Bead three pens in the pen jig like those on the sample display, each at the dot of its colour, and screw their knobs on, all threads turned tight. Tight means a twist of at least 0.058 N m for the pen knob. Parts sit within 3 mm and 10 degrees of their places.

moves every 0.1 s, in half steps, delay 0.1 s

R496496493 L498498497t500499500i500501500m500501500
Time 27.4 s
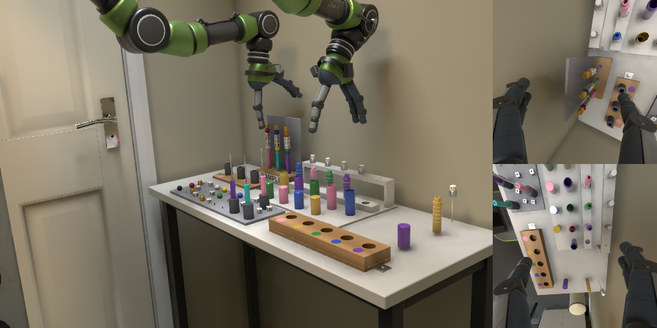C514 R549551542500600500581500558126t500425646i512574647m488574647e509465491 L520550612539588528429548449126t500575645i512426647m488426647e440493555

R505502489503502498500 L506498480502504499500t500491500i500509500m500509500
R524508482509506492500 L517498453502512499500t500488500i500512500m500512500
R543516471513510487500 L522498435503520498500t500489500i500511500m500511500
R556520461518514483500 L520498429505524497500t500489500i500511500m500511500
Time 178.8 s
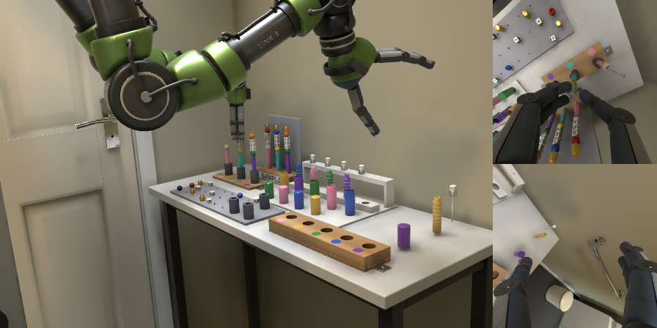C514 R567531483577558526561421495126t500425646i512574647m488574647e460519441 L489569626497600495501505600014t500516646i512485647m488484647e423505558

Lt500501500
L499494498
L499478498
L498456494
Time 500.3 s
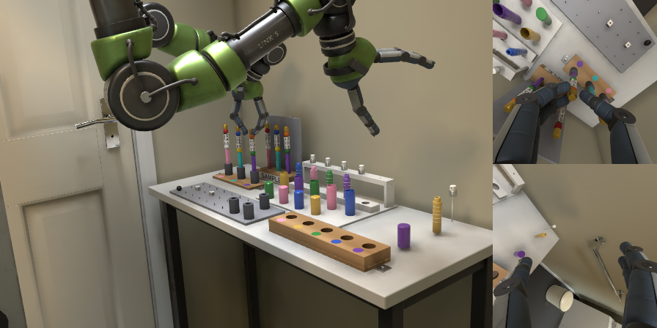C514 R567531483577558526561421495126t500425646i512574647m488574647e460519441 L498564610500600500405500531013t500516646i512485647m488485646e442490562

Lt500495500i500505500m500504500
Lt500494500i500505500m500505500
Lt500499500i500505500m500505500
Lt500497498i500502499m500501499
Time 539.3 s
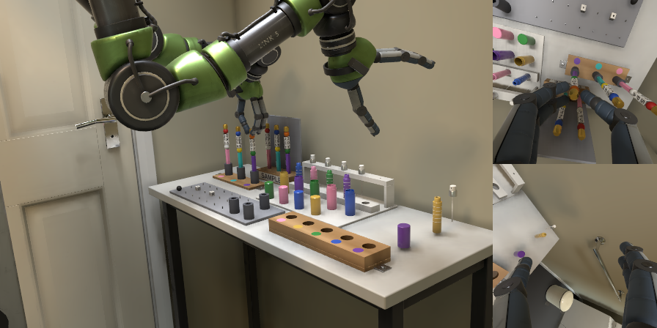C514 R567531483577558526561421495126t500425646i512574647m488574647e460519441 L499564611500600499446501584016t500517645i512483646m488484646e433500555

L498498501502626499500
L498498501502626499500
L498498501502626499500
L499498498502626499500
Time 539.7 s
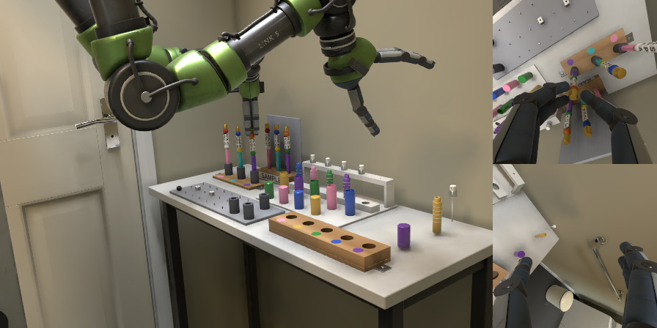C514 R567531483577558526561421495126t500425646i512574647m488574647e460519441 L500564611500600499505501600016t500517645i512483646m488484646e425506551

L500498500502620499500
L500496500502586496500
hold
L498498501
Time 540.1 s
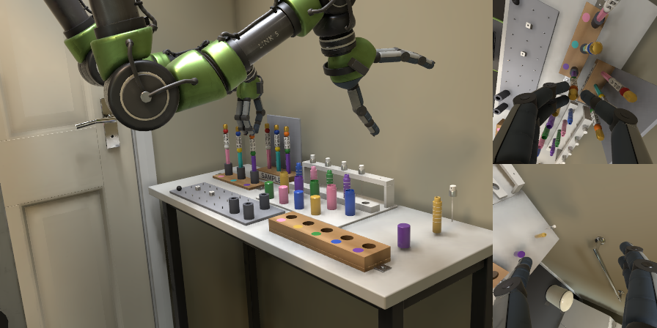C514 R567531483577558526561421495126t500425646i512574647m488574647e460519441 L500564611500600500562500579016t500517645i512483646m488484646e417510549

L497500499500504500500
hold
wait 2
Lt500496500i500504500m500505500
hold
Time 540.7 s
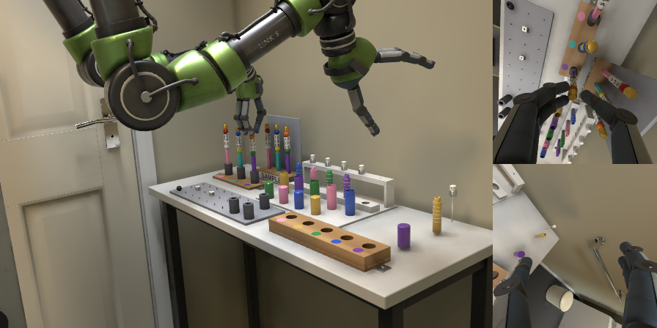C514 R567531483577558526561421495126t500425646i512574647m488574647e460519441 L500564611500600500564500576016t500517645i512484646m488484646e417510549

Lt500495500i500504500
Lt500495500i500504500m500505500
Lt500495500i500504500m500505500
Lt500501500i500504500m500505500
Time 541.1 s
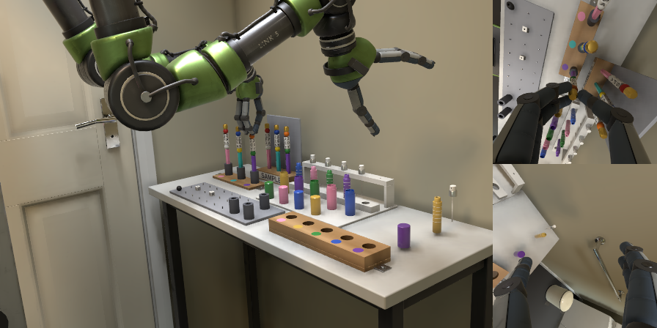C514 R567531483577558526561421495126t500425646i512574647m488574647e460519441 L500564611500600500564500576007t500512645i512488646m488489647e417510549

Lt500498499i500501499m500502499
Lt500493497i500504498m500505498
Lt500487494i500507497m500507496
Lt500487494i500508497m500508496
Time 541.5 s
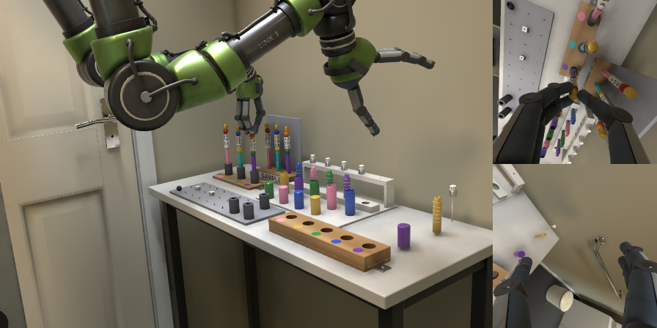C514 R567531483577558526561421495126t500425646i512574647m488574647e460519441 L500564611500600500564500576004t500512645i512489646m488491647e417510549

L497498499500498500500i500509497m500509496
L496498498500492500500m500510496
L494498499500476500500
L496498498500452500500
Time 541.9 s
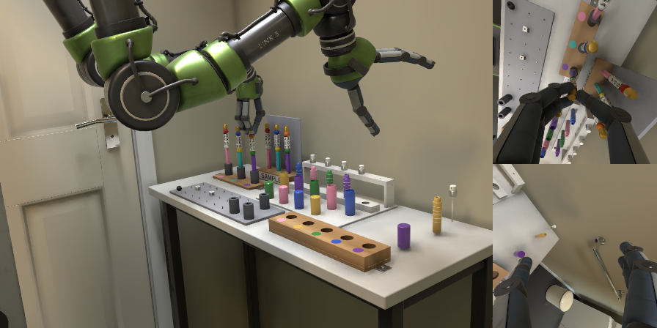C514 R567531483577558526561421495126t500425646i512574647m488574647e460519441 L500564611500600500563500578001t500509644i512491646m488491646e417510549

L496498501500432500500
L497498499500420500500
L497498499500418500500
L497498499500416500500
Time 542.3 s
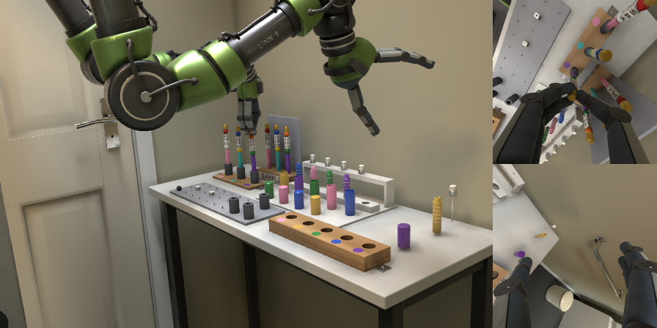C514 R567531483577558526561421495126t500425646i512574647m488574647e460519441 L499564611500600499531501595000t500509644i512492646m488491646e421509549

L496498501501416502500
L497498499501416502500
L497498499501416502500
L497498499500416500500
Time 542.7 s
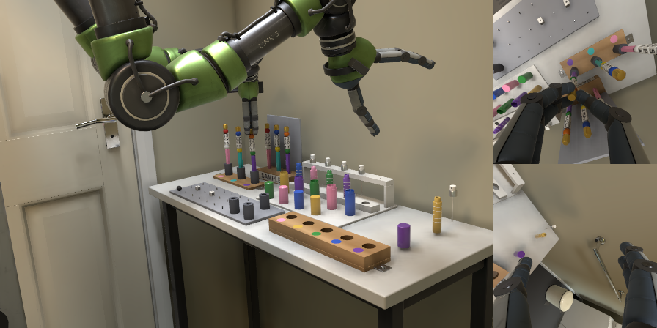C514 R567531483577558526561421495126t500425646i512574647m488574647e460519441 L499564611500600499490501599000t500509644i512492646m488491646e425506551

L496498498500416500500
L496498498500416500500
L496498498501416502500
L496498498501416502500
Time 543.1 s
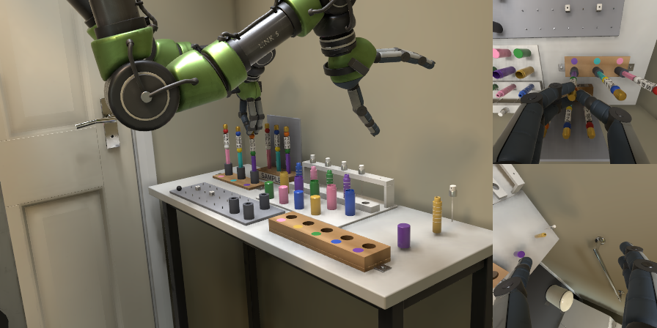C514 R567531483577558526561421495126t500425646i512574647m488574647e460519441 L499564611501600499446501584000t500509644i512492646m488491646e433501554

L496496498501430502500
L496496498500456500500
hold
hold
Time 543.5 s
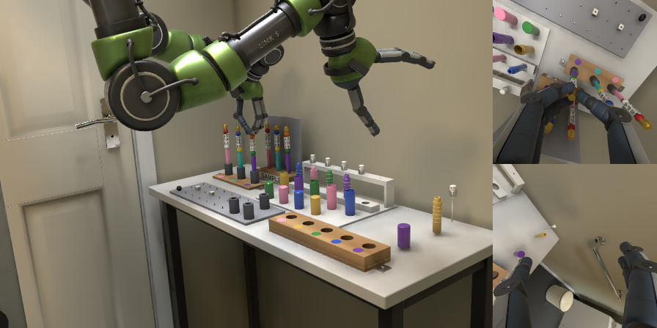C514 R567531483577558526561421495126t500425646i512574647m488574647e460519441 L499564611500600500416500554000t500509644i512492646m488491646e439494558

L497498499
hold
hold
L497498499500486500500t500492497i500505498m500508497
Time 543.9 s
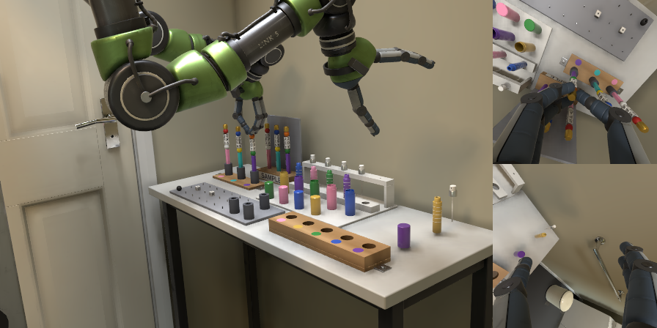C514 R567531483577558526561421495126t500425646i512574647m488574647e460519441 L499564611500600500415500553000t500509644i512492646m488491646e439494559

L497498499500472500500t500497499i500502499m500503499
L497498499500462500500t500501500i500499500m500499500
L497498499500458500500t500502500i500498500m500498500
L496498498500458500500t500503500i500497500m500497500
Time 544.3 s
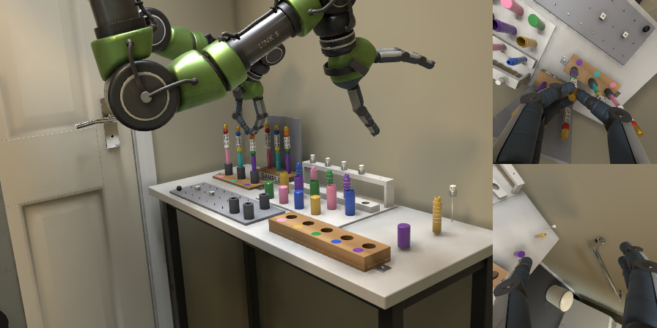C514 R567531483577558526561421495126t500425646i512574647m488574647e460519441 L499564611500600500409500541003t500511645i512490646m488490647e441491561

L496498498500458500500t500504500i500496500m500496500
L496498498500464500500i500496500m500496500
L496498498498472501500i500497500m500496500
Lt500502500i500498500
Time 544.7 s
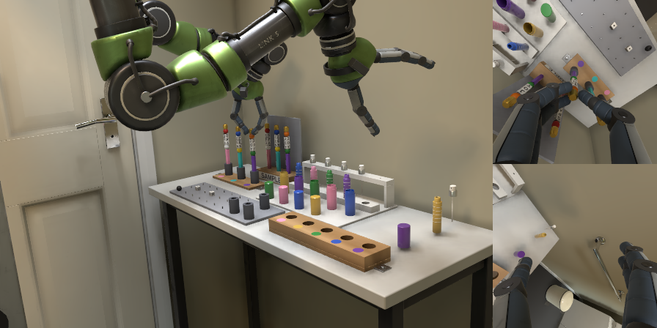C514 R567531483577558526561421495126t500425646i512574647m488574647e460519441 L499564610500600500402500519011t500515645i512487646m488486647e444487563

L497496499500492500500i500498500
hold
Lt500501501i500499501
hold
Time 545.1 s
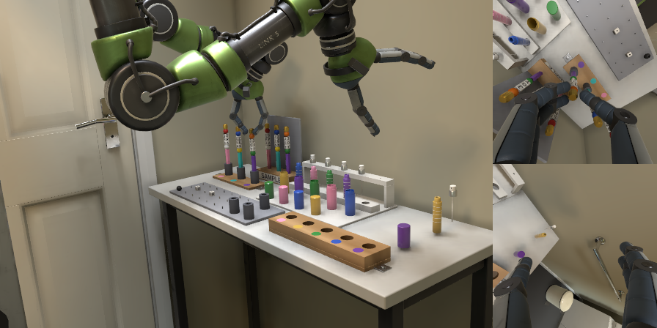C514 R567531483577558526561421495126t500425646i512574647m488574647e460519441 L499564611500600500401500514015t500516645i512484646m488484647e444486564

hold
L497498499500540500500
L498498501500580500500
L498500501500612500500
L498498501500622500500
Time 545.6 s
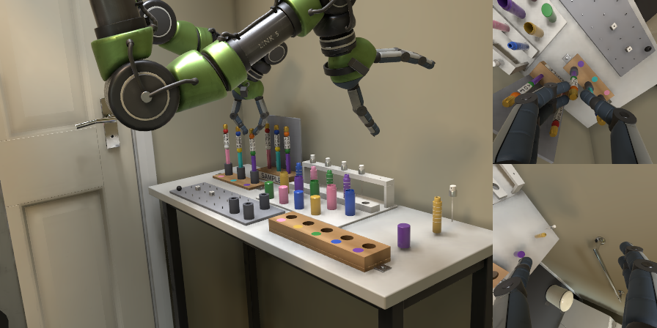C514 R567531483577558526561421495126t500425646i512574647m488574647e460519441 L499564611500600500407500538016t500517646i512484647m488484647e441492560

L497498499502626499500
L497498499502626499500
L498498501502626499500
L498498501503626501500
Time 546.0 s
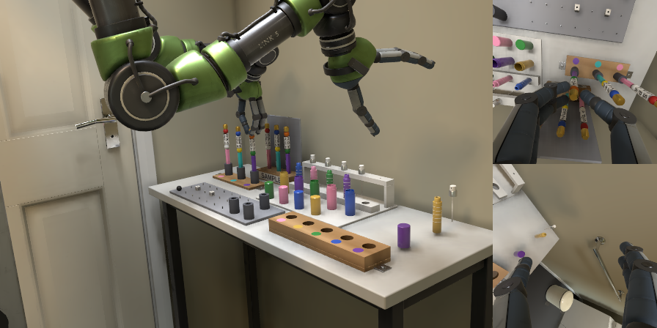C514 R567531483577558526561421495126t500425646i512574647m488574647e460519441 L499564611500600499454501589015t500517646i512484647m488484647e430503553

L498498501503626501500
L500498500502626499500
L500498500502626499500
L500498500502620499500
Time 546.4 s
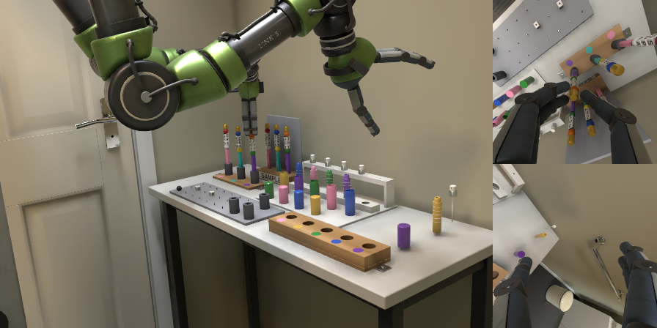C514 R567531483577558526561421495126t500425646i512574647m488574647e460519441 L499564611499600499523501597015t500517646i512484647m488484647e420509549

L498498501502586499500
L498496501501548497500
hold
hold
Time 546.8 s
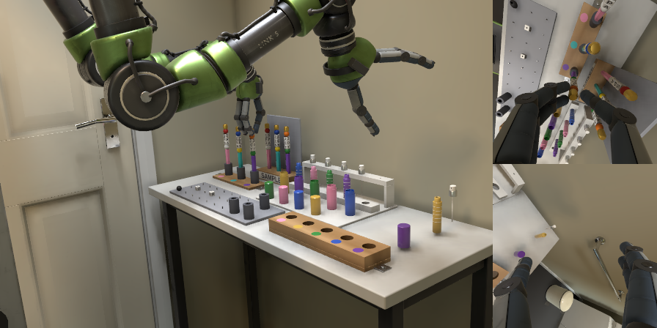C514 R567531483577558526561421495126t500425646i512574647m488574647e460519441 L500564611500600500564500577015t500517646i512484647m488484647e416510549

hold
hold
Lt500494500i500506500m500505500
hold
Lt500494500i500506500m500505500
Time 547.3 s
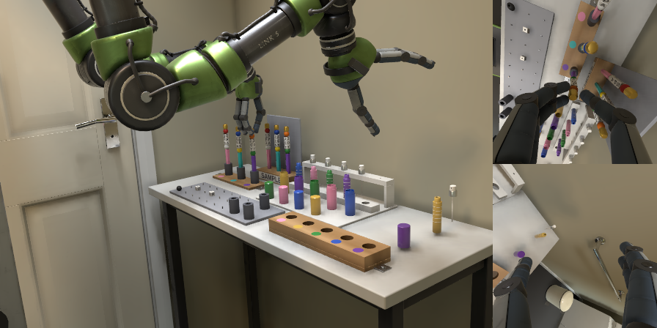C514 R567531483577558526561421495126t500425646i512574647m488574647e460519441 L500564611500600500565500576011t500514646i512486647m488486647e416511549

Lt500494500i500506500m500505500
Lt500499500i500506500m500501500
Lt500497499i500503499m500503499
Lt500492496i500505497m500506497
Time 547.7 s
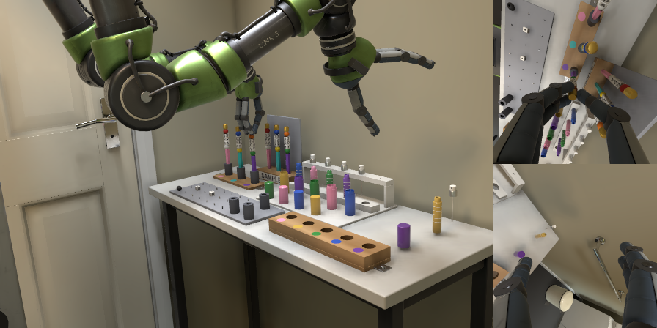C514 R567531483577558526561421495126t500425646i512574647m488574647e460519441 L500563611500600500565500576004t500511647i512492648m488488647e416510549

Lt500487494i500508496m500509496
L499500498500496500500t500490495i500507497m500508497
L499500498500492500500t500491496
L499498498500476500500i500506497
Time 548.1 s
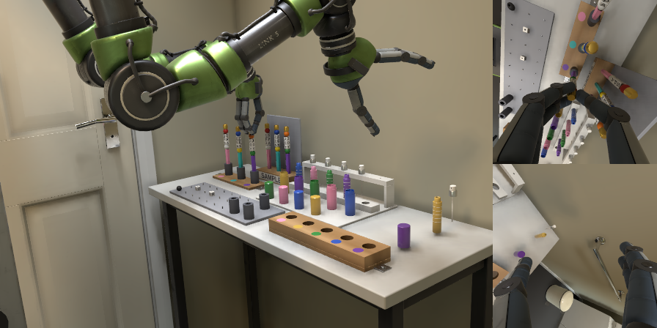C514 R567531483577558526561421495126t500425646i512574647m488574647e460519441 L500564611500600499564500577000t500509645i512493647m488489647e416510549

L497498499500452500500
L497498499501432502500
L496498501501420502500
L497498499503418501500
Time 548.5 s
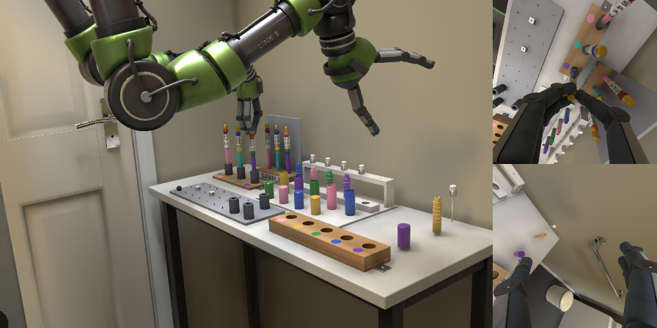C514 R567531483577558526561421495126t500425646i512574647m488574647e460519441 L499564611500600499542501591000t500508645i512493646m488489647e419509549

L497498499502416499500
L497498499502416499500
L497498499500416500500
L496498498500416500500
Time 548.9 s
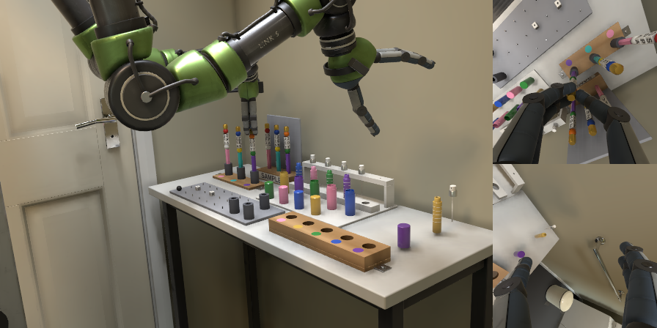C514 R567531483577558526561421495126t500425646i512574647m488574647e460519441 L499564611500600500496500600000t500508645i512493646m488489647e425506551

L494498499500416500500
L496498498500416500500
L496498498501416502500
L496498498499416503500
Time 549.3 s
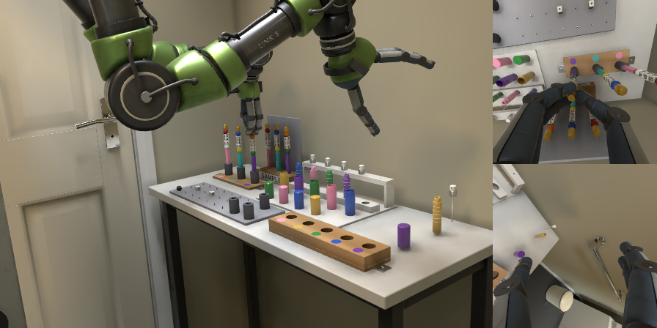C514 R567531483577558526561421495126t500425646i512574647m488574647e460519441 L499564611501600500451500587000t500508645i512493646m488489647e432501554

L496498498498416501500
L496498498500430500500
L497498499500456500500
hold
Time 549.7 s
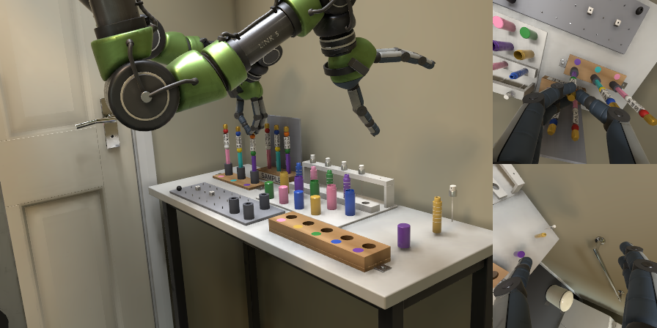C514 R567531483577558526561421495126t500425646i512574647m488574647e460519441 L499564610500600500418500558000t500508645i512493646m488489647e439495558

hold
hold
hold
L497498499500486500500t500496498i500502499m500504498
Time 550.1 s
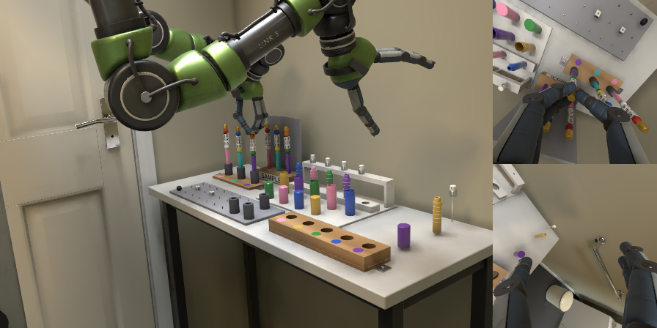C514 R567531483577558526561421495126t500425646i512574647m488574647e460519441 L499564611500600500415500553000t500508645i512493646m488489647e439494559

L496498498500472500500t500499500i500501500m500501500
L496498498500462500500t500502500i500499500m500498500
L496498498500458500500t500503500i500497500m500497500
L497498499500458500500t500504500i500496500m500496500
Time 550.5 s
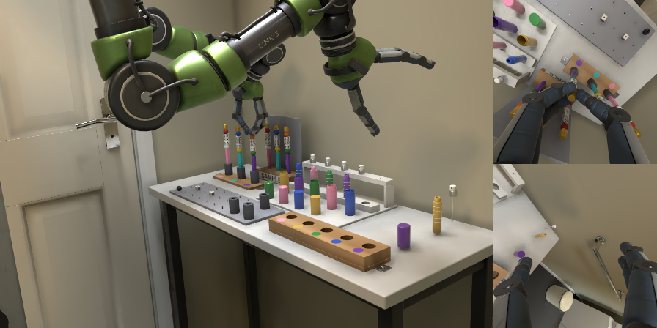C514 R567531483577558526561421495126t500425646i512574647m488574647e460519441 L499564610500600500408500538004t500511645i512492646m488487647e441491561

L497498499500458500500t500506500i500492500m500495500
L497498499500464500500i500491501m500495500
L496498498500472500500m500497500
Li500497500m500501499
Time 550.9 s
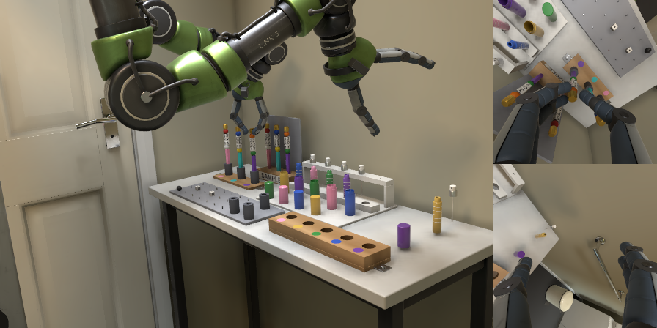C514 R567531483577558526561421495126t500425646i512574647m488574647e460519441 L499564610500600500402500518016t500516645i512484646m488482647e444487563

Lt500501500m500502500
hold
hold
L498498501500514500500t500501500m500499500
L498498504500530500500m500499500
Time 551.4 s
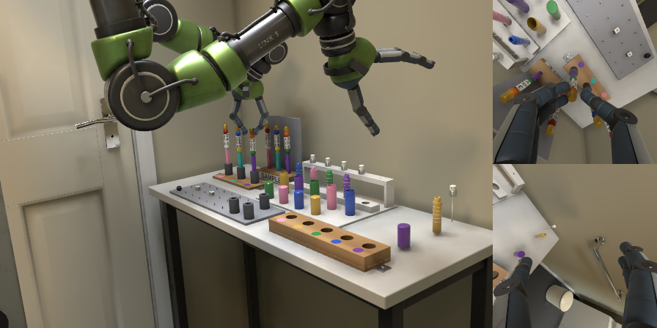C514 R567531483577558526561421495126t500425646i512574647m488574647e460519441 L499564610500600500401500515016t500517645i512484646m488484647e444487564

L498498504500544500500
L499498503500548500500
L498498501500548500500
L497498499500548500500
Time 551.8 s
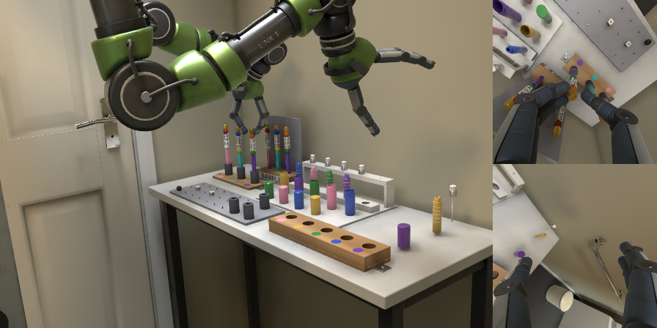C514 R567531483577558526561421495126t500425646i512574647m488574647e460519441 L499564611500600500407500537017t500518645i512484646m488483647e442491561

L497498499500548500500
L497498499500548500500
L498498501500548500500
L498500501500548500500
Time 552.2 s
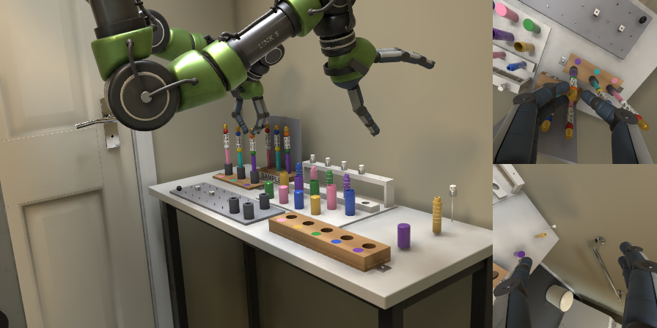C514 R567531483577558526561421495126t500425646i512574647m488574647e460519441 L499564611500600500420500560017t500518645i512484646m488483647e438495558

L498498501502550499500
L498498501502550499500
L500498500502548499500
L500498500500548500500
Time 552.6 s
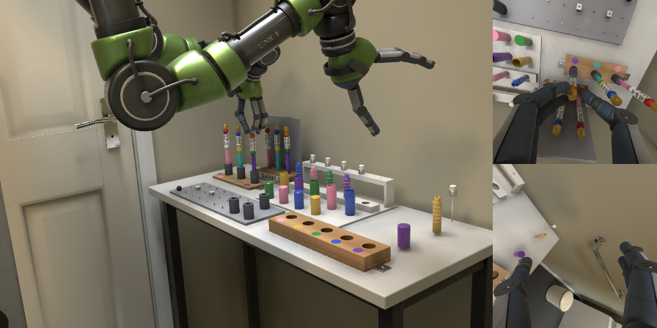C514 R567531483577558526561421495126t500425646i512574647m488574647e460519441 L499564612500600500437500578017t500518645i512484646m488483647e435498556

L499500498500548500500
L500498500500548500500
L497500499500548500500
L498498501502548499500
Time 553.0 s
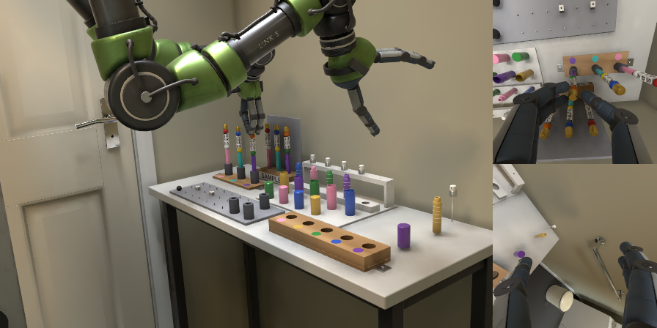C514 R567531483577558526561421495126t500425646i512574647m488574647e460519441 L499564612499600500464500593017t500518645i512484646m488483647e430503553

L497498499501548497500
L500498500501548497500
L500498500500548500500
L500498500500548500500
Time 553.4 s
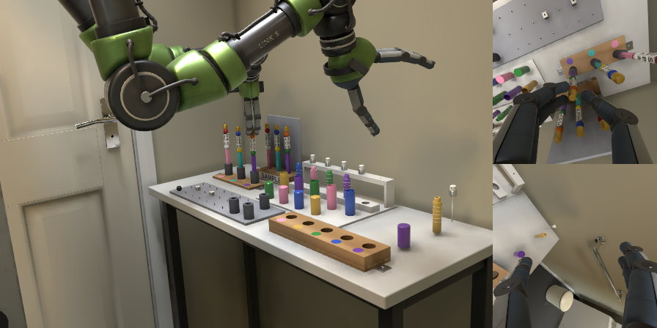C514 R567531483577558526561421495126t500425646i512574647m488574647e460519441 L499564612500600500490500600017t500518645i512484646m488483647e425506551

L499500498500548500500
L499502498500546500500
L499512498500532500500
L499522498499518498500
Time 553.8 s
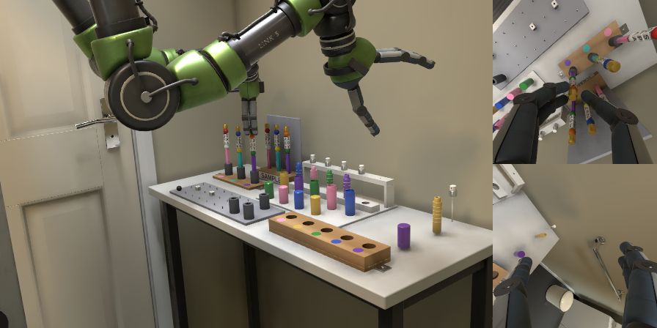C514 R567531483577558526561421495126t500425646i512574647m488574647e460519441 L500564612499600500517500599017t500518645i512484646m488483647e422508550

L497530499
L497530499
L497522499
L497514499502500499500
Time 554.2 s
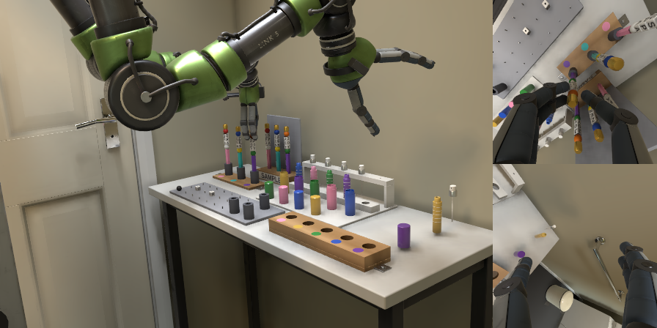C514 R567531483577558526561421495126t500425646i512574647m488574647e460519441 L500569612500600499522501598017t500518645i512484646m488483647e422508550

hold
hold
hold
hold
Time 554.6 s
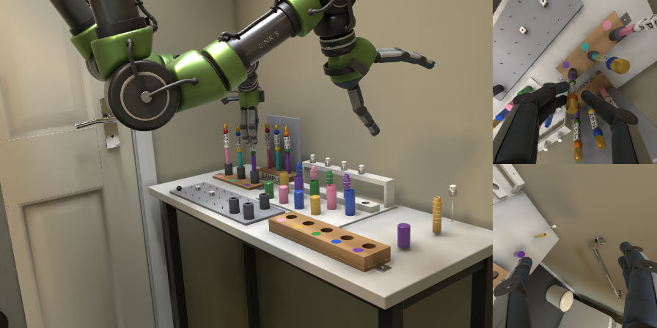C514 R567531483577558526561421495126t500425646i512574647m488574647e460519441 L500570612500600500522500598017t500518645i512484646m488483647e422508550

Lt500495500i500504500m500505500
hold
Lm500506499
Lt500495500i500504500m500506499
Lt500495500i500504500m500505500
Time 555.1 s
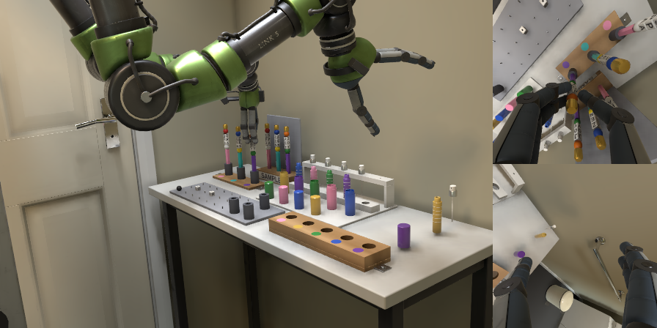C514 R567531483577558526561421495126t500425646i512574647m488574647e460519441 L500570612500600500522500598008t500513645i512488646m488488646e422508550

Lt500500501m500499500
Lt500499499i500501500m500501499
Lt500495498i500502499m500504498
Li500501499m500504499
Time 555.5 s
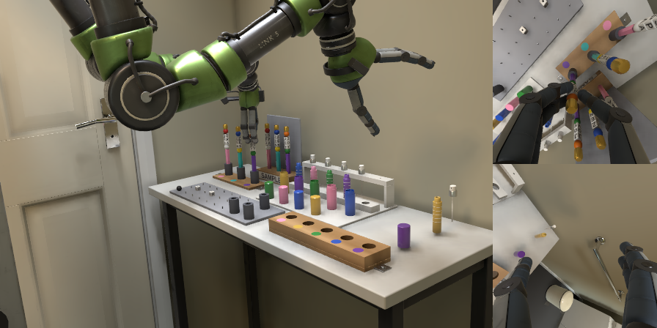C514 R567531483577558526561421495126t500425646i512574647m488574647e460519441 L500570612500600500522500598007t500512646i512489647m488488647e422508550

Lt500496498
L499498498500496500500t500497499i500502499
L498498497500486500500
L498500497500480500500
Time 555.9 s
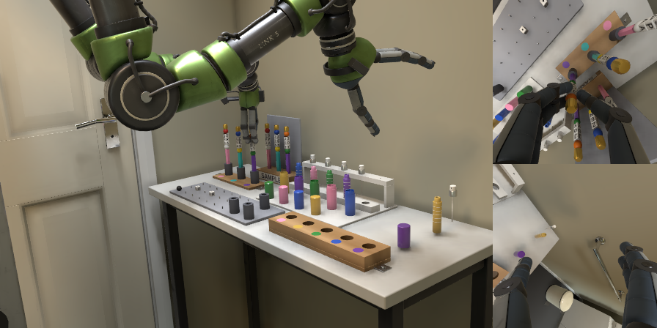C514 R567531483577558526561421495126t500425646i512574647m488574647e460519441 L500570612500600500521500598005t500511645i512488646m488489647e422508550

L496500498500474500500
L496498498500474500500
L495498496500472500500
L495498496500478500500
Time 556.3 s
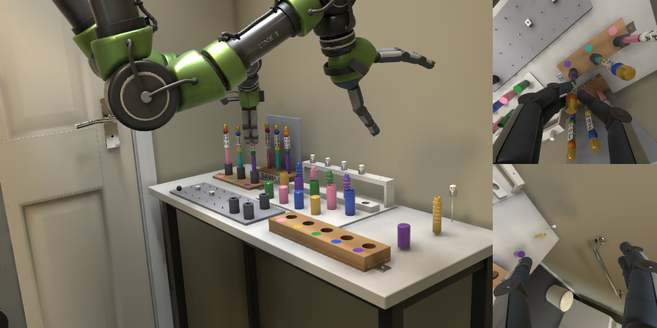C514 R567531483577558526561421495126t500425646i512574647m488574647e460519441 L499570611500600500505500600005t500511645i512488646m488489647e424507550

L498498497500486500500
hold
hold
Li500503499
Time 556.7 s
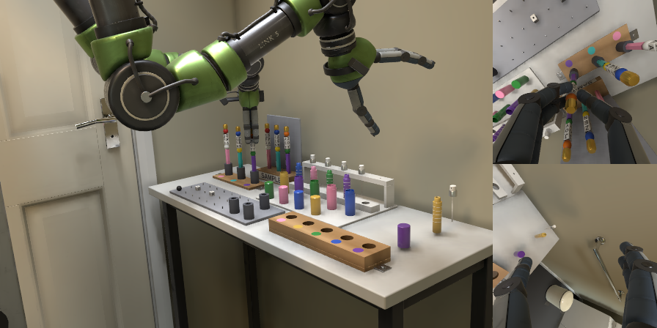C514 R567531483577558526561421495126t500425646i512574647m488574647e460519441 L499570611500600500499500600005t500511645i512488646m488489647e424507550

hold
hold
Lt500499500i500501500m500502500
Lt500501500i500499500m500499500
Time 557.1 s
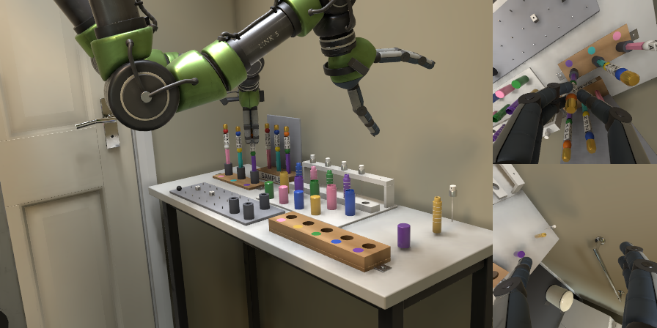C514 R567531483577558526561421495126t500425646i512574647m488574647e460519441 L499570611500600500499500600005t500511645i512489646m488489647e424507550

Lt500502500i500498500m500498500
L497500499t500503500i500496500m500497500
Lt500504500i500495500m500496500
Lt500505500m500496500
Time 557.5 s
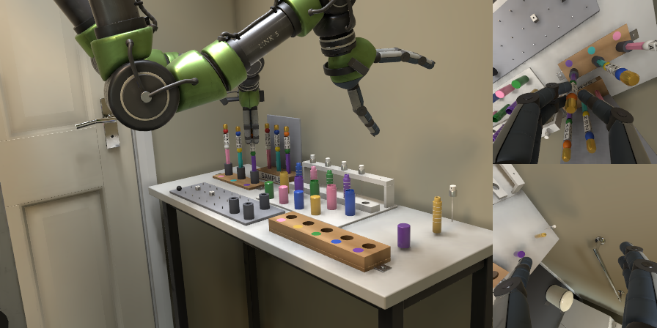C514 R567531483577558526561421495126t500425646i512574647m488574647e460519441 L499570611500600500499500600012t500514646i512485646m488486647e424507550

Li500498500
L497498499
hold
hold
L497490499
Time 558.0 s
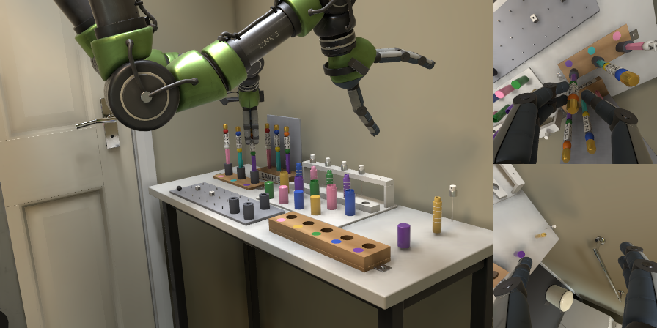C514 R567531483577558526561421495126t500425646i512574647m488574647e460519441 L499570611500600500499500600018t500518646i512483646m488483647e424507550

L497476499
L497468499
L497466499
L499472498
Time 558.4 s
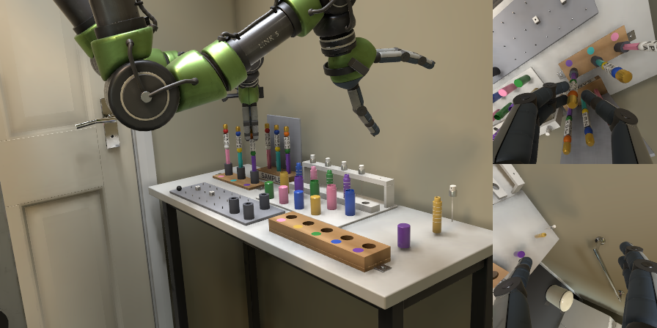C514 R567531483577558526561421495126t500425646i512574647m488574647e460519441 L499566611500600500499500600018t500518646i512483646m488483647e424507550

L499480498
hold
hold
hold
